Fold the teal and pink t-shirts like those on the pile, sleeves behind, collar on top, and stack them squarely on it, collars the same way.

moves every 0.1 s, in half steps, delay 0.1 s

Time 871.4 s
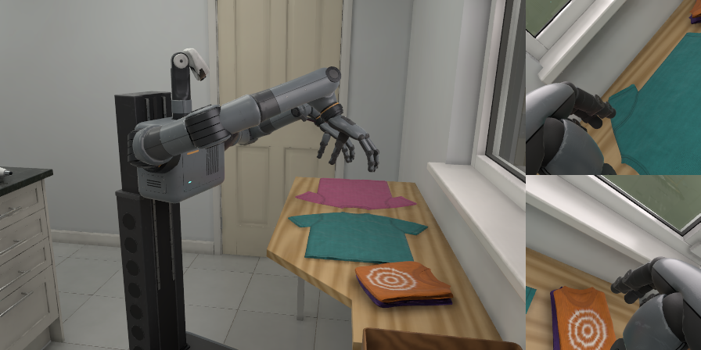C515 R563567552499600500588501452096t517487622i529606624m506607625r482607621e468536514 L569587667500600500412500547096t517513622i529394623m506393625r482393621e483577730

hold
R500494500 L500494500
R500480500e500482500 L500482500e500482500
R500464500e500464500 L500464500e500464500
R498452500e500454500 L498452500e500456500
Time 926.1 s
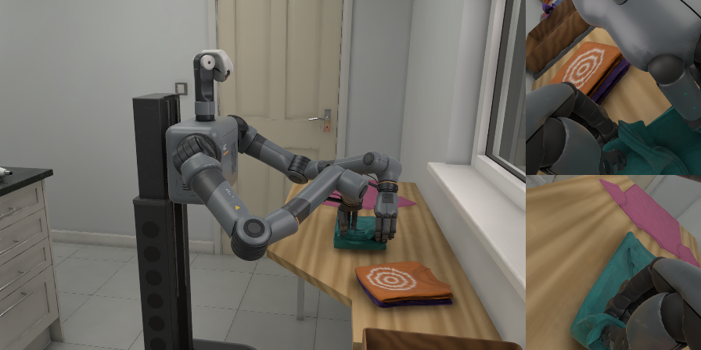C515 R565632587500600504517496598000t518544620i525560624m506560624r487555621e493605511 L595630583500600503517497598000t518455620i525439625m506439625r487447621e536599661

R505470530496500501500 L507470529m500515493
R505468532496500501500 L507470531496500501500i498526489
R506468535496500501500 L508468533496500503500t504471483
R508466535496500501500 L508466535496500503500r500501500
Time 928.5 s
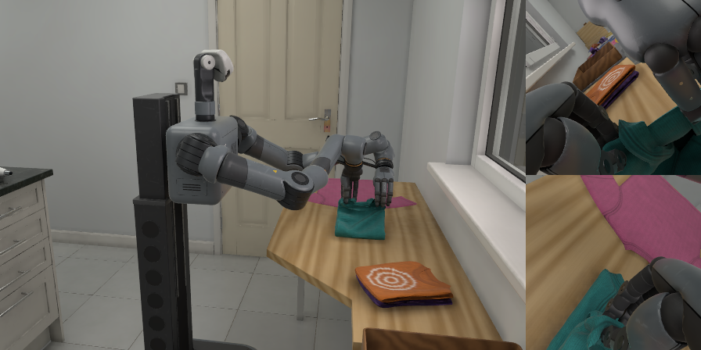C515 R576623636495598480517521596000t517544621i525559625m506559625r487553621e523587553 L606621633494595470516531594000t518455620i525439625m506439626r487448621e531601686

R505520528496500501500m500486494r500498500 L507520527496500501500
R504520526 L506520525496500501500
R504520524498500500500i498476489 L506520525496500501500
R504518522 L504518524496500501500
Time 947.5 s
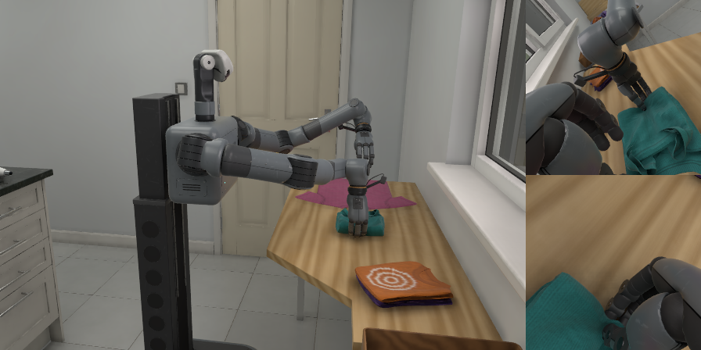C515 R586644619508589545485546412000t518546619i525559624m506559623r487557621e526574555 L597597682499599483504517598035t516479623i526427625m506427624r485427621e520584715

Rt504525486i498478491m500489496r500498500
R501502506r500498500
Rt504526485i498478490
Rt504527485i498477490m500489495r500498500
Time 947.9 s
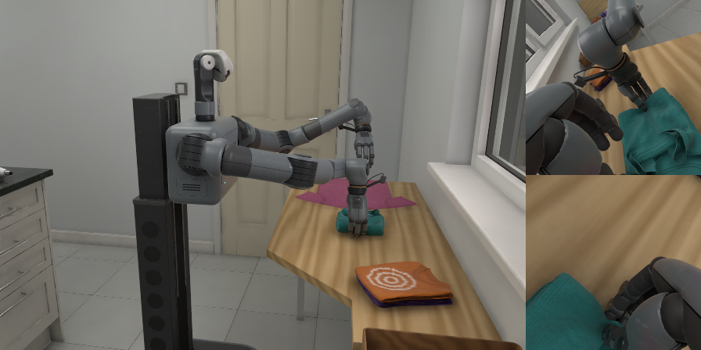C515 R586644620508589545485545412000t518545619i525559624m506558624r487555621e526574556 L598597682499599483504517598035t516479623i526427625m506427624r485427621e520584715

R500504502
hold
Rt505528484m500488495r500499500
Ri498477489r500499500
hold
Rr500499500
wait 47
R500496502498500502500
R500488502
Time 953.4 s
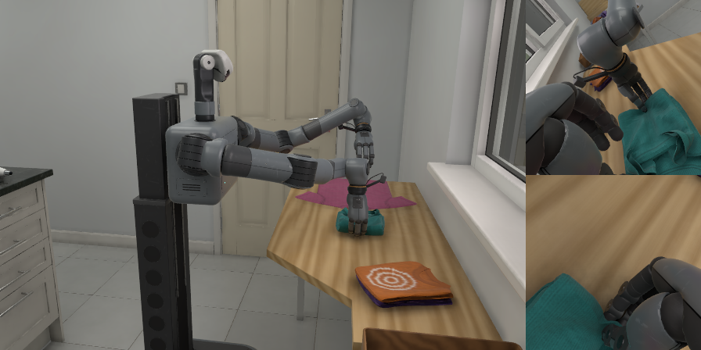C515 R587644620508589545485545412000t518545620i525559625m506558624r487553621e526574556 L597597682499599483504517598035t516479623i526427625m506427624r485427621e520584715

R500480502498500500500
R500476500498502500500
R500470500498502500500i498476489 L500498498
R500466500496500501500
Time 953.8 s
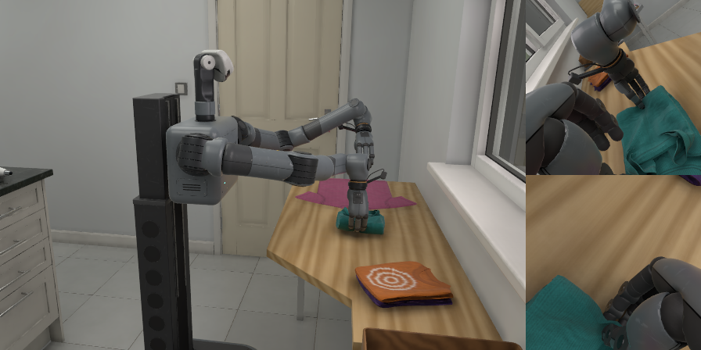C515 R587639620508590543484544411000t518545620i525559625m506558624r487553621e527572557 L598597682499599483504517598035t516479623i526427625m506427624r485427621e520584715

R500464500496500503500
R500462502496500503500
R500460502494500501500r500499500
R500460500494498501500
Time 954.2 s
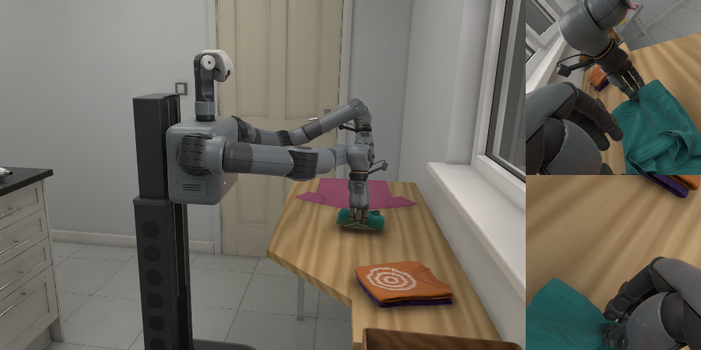C515 R587631621507591540484541410000t518545620i525559625m506558624r487553621e527568558 L598597682499599483504517598035t516479623i526427625m506427624r485427621e520584715

R500458500494498501500
R502458500494498501500 L500500500
R500460500494496501500e499472508
R500462498494496501500e499464508 Le500500500
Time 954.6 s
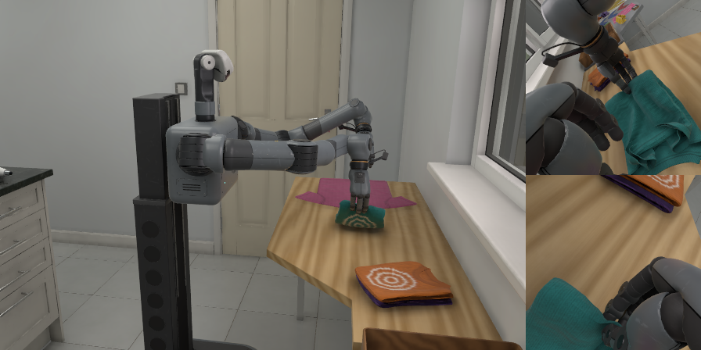C515 R587622621505593536485537408000t518545620i525559625m506558624r487552621e527564560 L598597682499599483504517598035t516479623i526427625m506427624r485427621e520584715

R502464498494496501500e498458511
R502468498496496501500e500462512
R502470498496496501500m500488494e498464511
R500474500496496501500e495470509 L498500500
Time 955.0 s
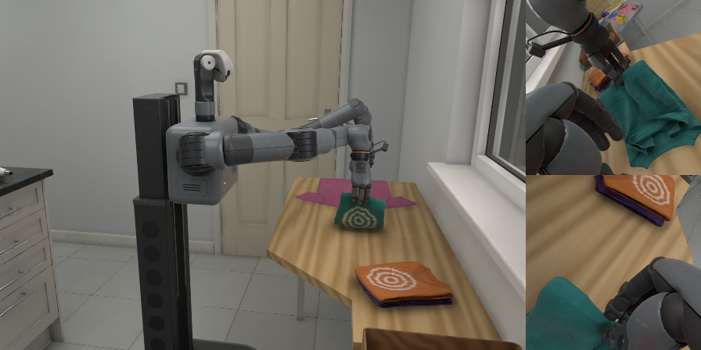C515 R587615620504594533488533406000t518545620i525559625m506558624r487552621e527556562 L598597682499599483504517598035t516479623i526427625m506427624r485427621e520584715

R500478500496496501500
R500484500
R500490500498498500500 L500500500
hold
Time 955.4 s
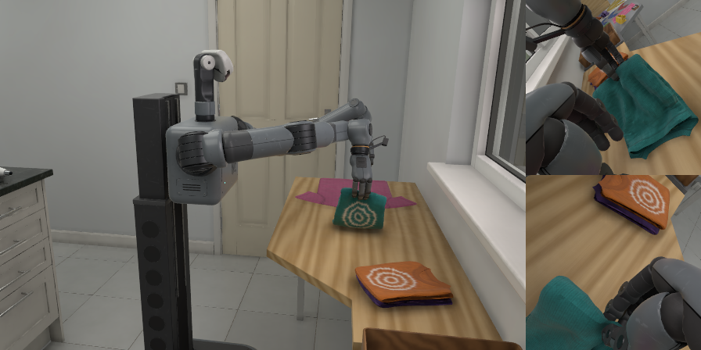C515 R587611620503595531490531405000t518545620i525559625m506558624r487552621e526551564 L598597682499599483504517598035t516479623i526427625m506427624r485427621e520584715

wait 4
R500500498
hold
hold
hold
R500488498
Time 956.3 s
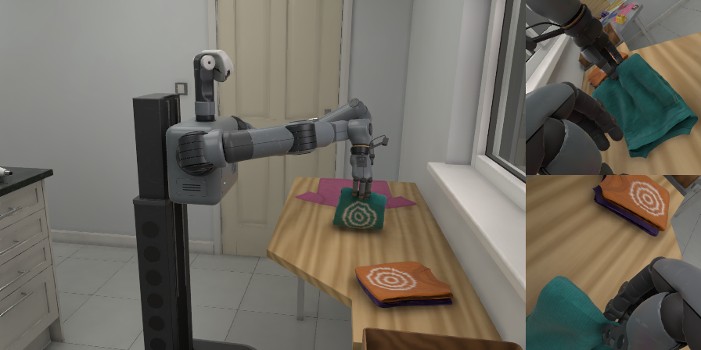C515 R587611620503595530490530405000t518545620i525559625m506558624r487552621e526551564 L598597682499599483504517598035t516479623i526427625m506427624r485427621e520584715

R499476494498498500500e496474501
R499470492496494501500e494466503 L500498498
R499468494496494501500e495472505
R499468492496494501500e494472503
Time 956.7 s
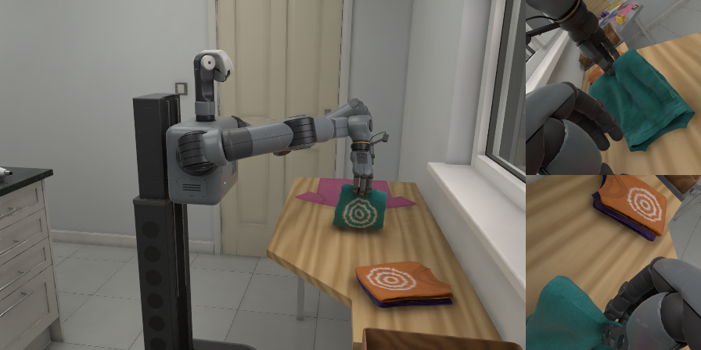C515 R587607619502596529492529405000t518545620i525559625m506558624r487552621e526547564 L598597682499599483504517598035t516479623i526427625m506427624r485427621e520584715

R498466490496494501500e492464503
R500464490496494499500e492468501 L500500500
R500464490496492499500e494476499
R500466488494492501500e490474500
